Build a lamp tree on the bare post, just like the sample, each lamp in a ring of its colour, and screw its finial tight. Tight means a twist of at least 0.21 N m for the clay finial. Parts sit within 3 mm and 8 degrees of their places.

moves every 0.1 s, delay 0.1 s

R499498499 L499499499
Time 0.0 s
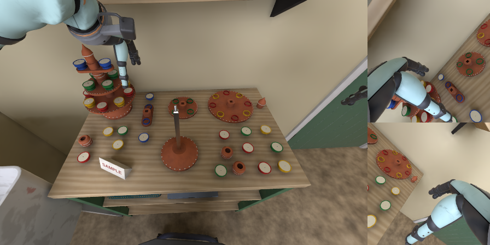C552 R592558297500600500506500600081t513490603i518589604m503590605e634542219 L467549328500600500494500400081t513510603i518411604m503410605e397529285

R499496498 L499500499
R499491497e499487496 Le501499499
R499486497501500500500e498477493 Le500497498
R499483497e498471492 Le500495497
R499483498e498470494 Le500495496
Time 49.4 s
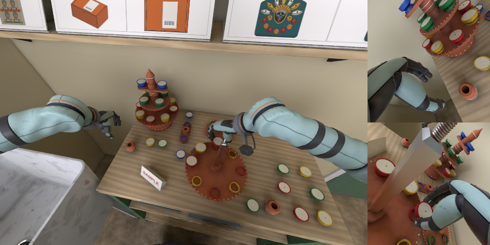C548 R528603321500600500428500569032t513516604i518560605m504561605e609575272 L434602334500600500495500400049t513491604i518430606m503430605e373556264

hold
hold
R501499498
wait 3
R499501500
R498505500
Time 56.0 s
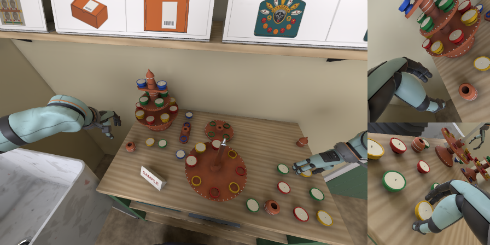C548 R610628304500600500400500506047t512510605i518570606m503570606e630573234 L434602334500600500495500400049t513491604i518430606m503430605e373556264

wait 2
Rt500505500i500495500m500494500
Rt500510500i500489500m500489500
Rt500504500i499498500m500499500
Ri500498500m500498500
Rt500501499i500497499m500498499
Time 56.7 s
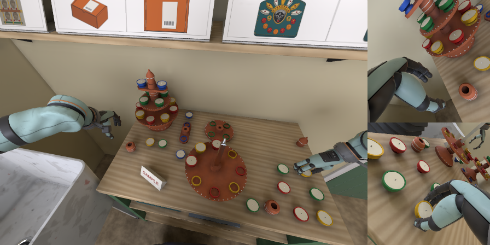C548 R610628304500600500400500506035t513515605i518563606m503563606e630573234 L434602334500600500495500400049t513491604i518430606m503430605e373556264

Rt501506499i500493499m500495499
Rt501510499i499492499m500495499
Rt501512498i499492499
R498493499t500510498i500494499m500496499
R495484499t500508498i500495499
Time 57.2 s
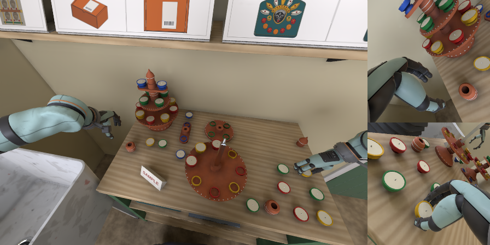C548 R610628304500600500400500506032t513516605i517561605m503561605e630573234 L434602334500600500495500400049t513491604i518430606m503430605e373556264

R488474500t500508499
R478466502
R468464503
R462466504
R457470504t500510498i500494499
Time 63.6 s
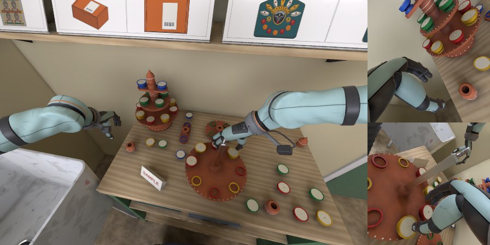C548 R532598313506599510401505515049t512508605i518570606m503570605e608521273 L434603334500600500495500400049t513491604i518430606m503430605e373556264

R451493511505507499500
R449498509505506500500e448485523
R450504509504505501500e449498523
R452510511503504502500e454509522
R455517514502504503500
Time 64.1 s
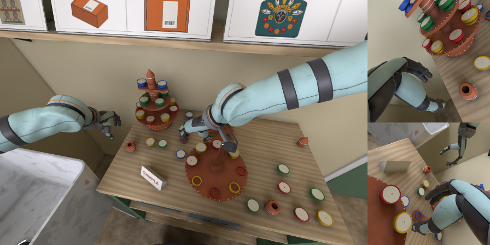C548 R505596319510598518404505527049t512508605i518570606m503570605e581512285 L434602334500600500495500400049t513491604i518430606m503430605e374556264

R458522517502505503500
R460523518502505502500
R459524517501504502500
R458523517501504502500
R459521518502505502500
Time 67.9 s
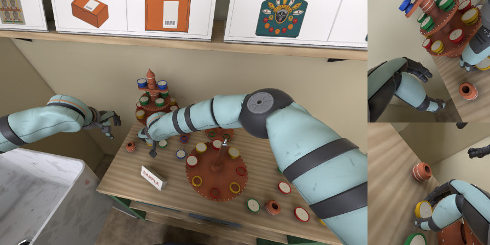C548 R462628337509598519410500543032t513516604i518561605m504561605e537546295 L434602334500600500495500400049t513491604i518430606m503430605e374556264

R510474489500494500500
R516467480500490500500m500496499e523469502
R521464473500489500500e527465500
R522464468499489500500e530466497
R524468463499492500500
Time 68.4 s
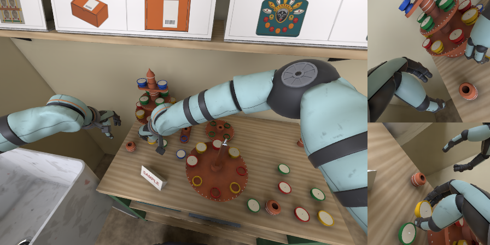C548 R468614330507598521405500532032t513516604i518561605m504561605e547532296 L434602333500600500495500400049t513491604i518430606m503430605e374556263

R526475460
R529481458499502499500
R532487458499505499500
R534492459499505500500
R537495461
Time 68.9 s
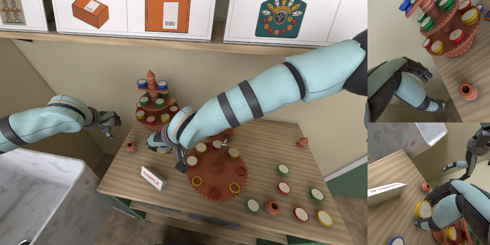C548 R480602312506598521404500527032t513516604i518561605m504561605e565520293 L434603334500600500495500400049t513491604i518430606m503430605e374556264

R540497464499500499500
R542499467499497499500
R539501473499496499500
R531504481499496499500
R520505489499496499500
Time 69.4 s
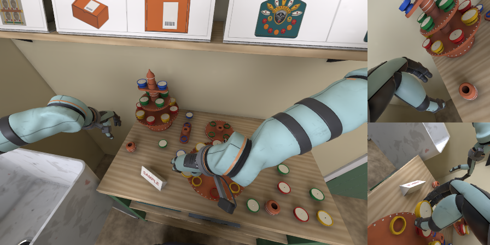C548 R501601293505598521404499528032t513516604i518561605m504561605e586521288 L434603334500600500495500400049t513491604i518430606m503430605e374556264

R509504495
R503503498499499500500
hold
hold
hold
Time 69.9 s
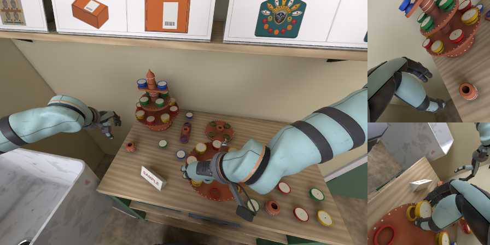C548 R508603289505598520403500523032t513516604i518561605m504561605e592523285 L434603334500600500495500400049t513491604i518430606m503430605e374556264

R501503499
R501507499
R500507500
R500506499
R501505498
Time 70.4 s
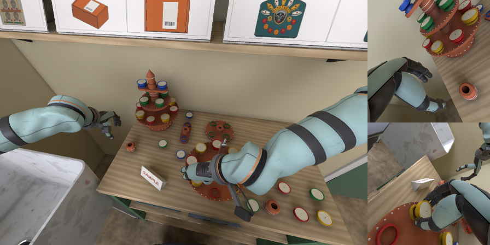C548 R508606290505598520403500523032t513516604i518561605m504561605e592526287 L434603334500600500495500400049t513491604i518430606m503430605e374556264

R501503499
R500501499
hold
R501499499
hold
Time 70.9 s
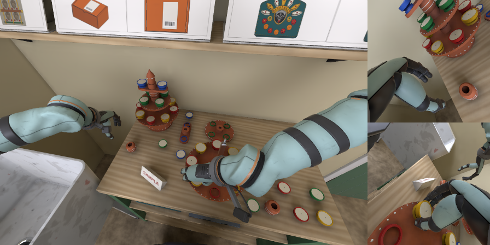C548 R508608290505598520403500523032t513516604i518561605m504561605e592528287 L434603334500600500495500400049t513491604i518430606m503430605e374556264

Rt502509498i500494499m500497499
Rt501503500i500498500m500499500
Rt500499500i500501500m500501500
Rt499499500i500501500m500502500
Rt500498500i500502500m500502500
Rt500498500i500502500m500503500
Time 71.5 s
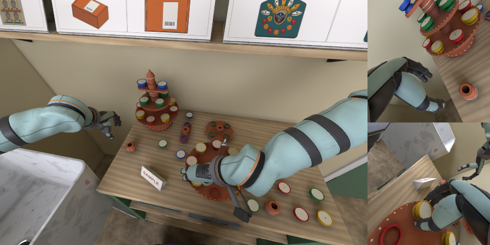C548 R508608290505598520403500523035t513514604i518562605m504563605e592528287 L434603334500600500495500400049t513491604i518430606m503430605e374556264

Rt500495500i500506500m500506500
Rt500495500i500507500m500506500
hold
Rm500502500
Rm500501500
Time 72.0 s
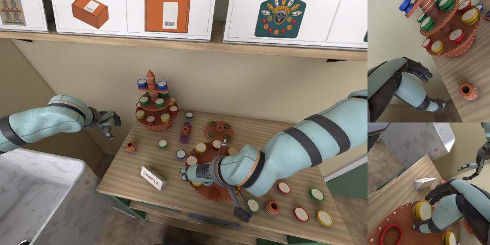C548 R508608290505598520403500523047t513509604i518569605m503569605e592528287 L434603334500600500495500400049t513491604i518430606m503430605e374556264

Ri499500500
R501497499
R504490498497499500500e500484494
R509483497493497500500
R517483497492497501500
R527487497492498501500
R539495499493499501500
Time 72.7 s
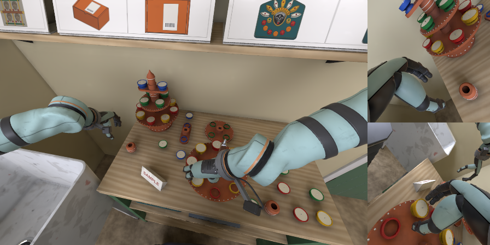C548 R512603289504599512402501520049t513509604i517570605m503570605e595519282 L434603334500600500495500400049t513491604i518430606m503430605e374557264

R548502500495500501500
R549505501497502501500e517482470
R546507501498502500500e513487475
R546507502499503499500e530510470
R550506502500503499500e551536456
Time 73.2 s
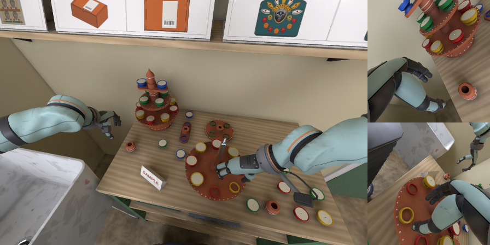C548 R536604289501600504402500521049t513509604i517570605m503570605e606508265 L434602334500600500495500400049t513491604i518430606m503430605e373556264

R554507499499502500500e551547447
R556506498498503501500e536539447
R554509499498503500500e521525457
R551514499498503500500
R546518499498503500500
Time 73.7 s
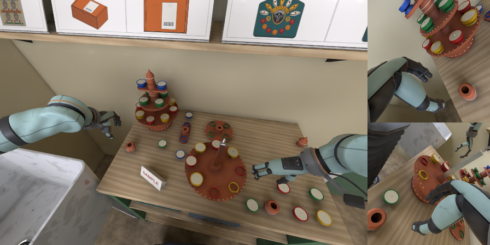C548 R564608290500600503403499526049t513509604i517570605m503570605e628527238 L434602334500600500495500400049t513491604i518430606m503430605e373556264

R540521499499503499500
R530519500499502499500
R519514499499502499500
R509508499
hold
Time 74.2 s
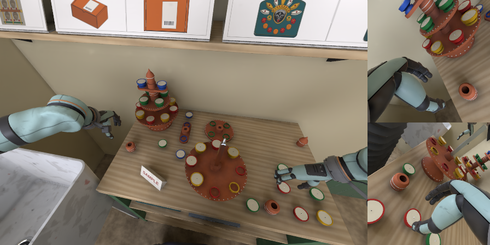C548 R583619290500600500405500531049t513509604i517570605m503570605e630530232 L434602334500600500495500400049t513491604i518430606m503430605e373556264

R500499499
hold
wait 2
R499498499
R498498500
hold
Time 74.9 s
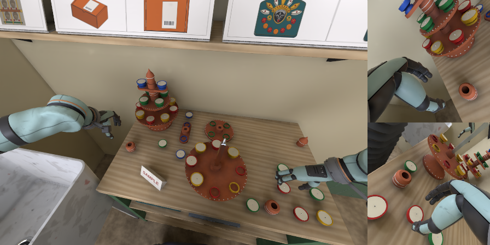C548 R584619290500600500405500531049t513509604i517570605m503570605e630530233 L434602334500600500495500400049t513491604i518430606m503430605e373556264

hold
R499500499t500501500
R499509499i500499500m500499500
R500518499
R501518499
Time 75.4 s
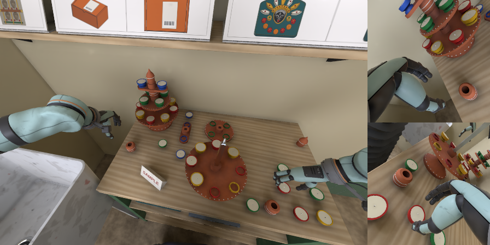C548 R583623290500600500405500531048t513509604i517569605m503569605e630531235 L434602334500600500495500400049t513491604i518430606m503430605e373556264

R500513499e501508507
R500506499
R500501499
hold
hold
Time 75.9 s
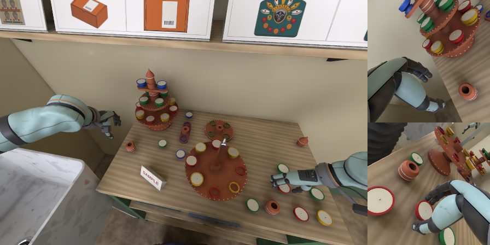C548 R583628290500600500405500531047t513509604i517569605m503569605e630534238 L434602334500600500495500400049t513491604i518430606m503430605e373556264

Rt500503500i500497500m500497500
Rt500508500i500492500m500492500
Rt500502500i500499500m500499500
Rt500507500i500496500m500498500
Rt500503500i500496500m500496500
Rt500504500i500495500m500495500
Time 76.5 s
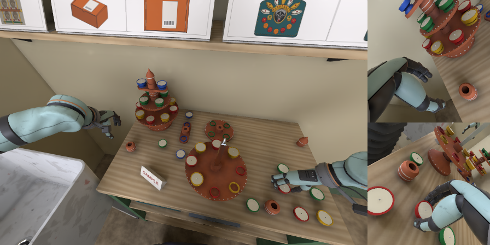C548 R583628290500600500405500531038t513514605i517565606m504565605e630534238 L434602334500600500495500400049t513491604i518430606m503430605e373556264

Rt500499500i500499500m500495500
Rt500504499i500498499m500500499
Rt500509498i500495499m500500499
Rt501514497i500492498m500499499
R499497499t501512498m500497500
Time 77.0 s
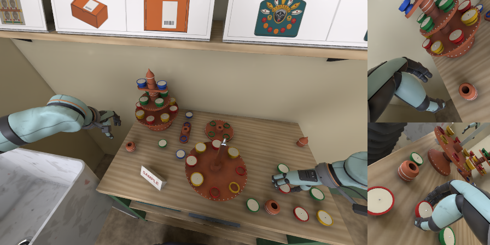C548 R583628290500600500405500531033t513516604i517562605m503562605e630534238 L434602334500600500495500400049t513491604i518430606m503430605e373556264

R497489499m500496499
R495478500
R488467501
R481461502500499500500
R472461504500498500500
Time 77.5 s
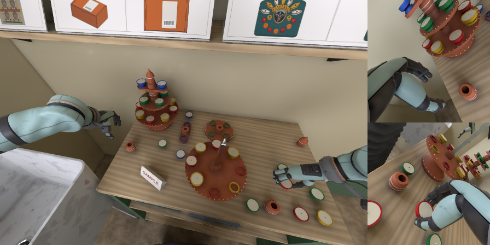C548 R580617290500600500405500531032t513517604i518561605m503562605e630531234 L434602334500600500495500400049t513491604i518430606m503430605e373556264

R465464506500498501500
R459471507500498501500
R454479508500497500500
R453487508500497500500e486490541
R454492507500497501500
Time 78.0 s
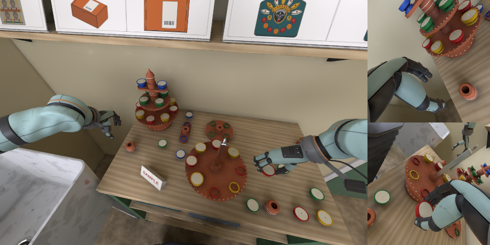C548 R558602295501600500404501526032t513517604i518561605m503562605e628528241 L434602334500600500495500400049t513491604i518430606m503430605e373556264

R464498505
R476502503500499501500
R488504501
R496504499
R499502499
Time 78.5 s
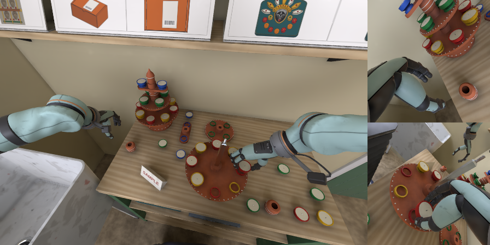C548 R544602297500600500403501524032t513517604i518561605m503562605e621525257 L434602334500600500495500400049t513491604i518430606m503430605e374556264

hold
hold
hold
R501502499
R501506500
R501507500
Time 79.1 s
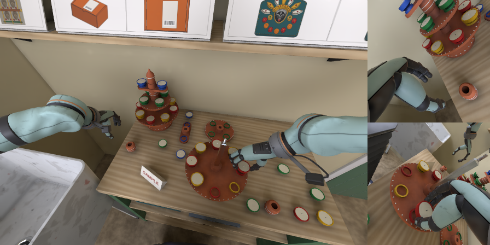C548 R544604297500600500403500524032t513517604i518561605m503562605e621525258 L434602334500600500495500400049t513491604i518430606m503430605e374556264

R500506499
R500504498
R500503498
hold
R500500499
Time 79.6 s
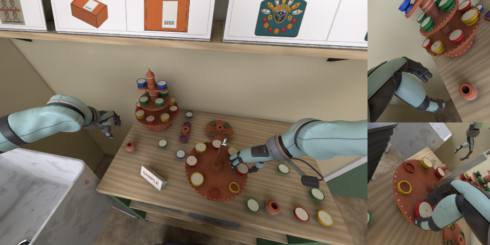C548 R544607297500600500403500524032t513517604i518561605m503562605e620527259 L434602334500600500495500400049t513491604i518430606m503430605e373556264

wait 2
Rt501509499i500495500m500498500
Rt500503500i500498500m500499500
Rt500499500i500501500m500501500
Rt500499500m500501500
Rt500498500i500502500m500502500
Rt500498500i500502500m500503500
Rt500494500i500506500m500506500
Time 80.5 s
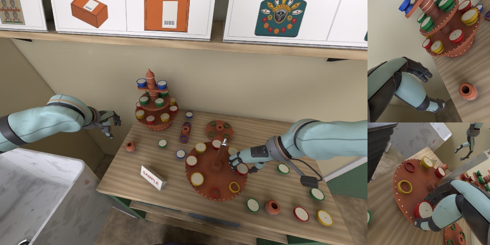C548 R544607297500600500403500524035t513515605i518563605m503564605e620527259 L434602334500600500495500400049t513491604i518430606m503430605e373556264

Rt500494500i500506500
hold
hold
Ri500501500m500501500
hold
R500497499
